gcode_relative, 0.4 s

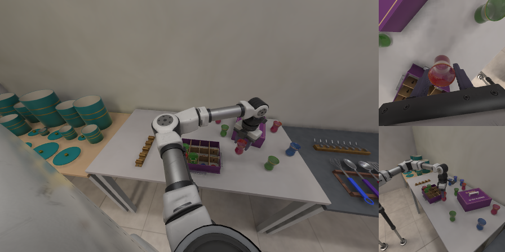R 751 16 136, 1 0 -100, -40 -92 0, 50. Base. Camera 244 41 633, 66 37 -65, 49 -87 0

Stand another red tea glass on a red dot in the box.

G91 G1 X-65.1 Y55.2 Z26.6 A0.0 B0.0 C0.0 S42.1
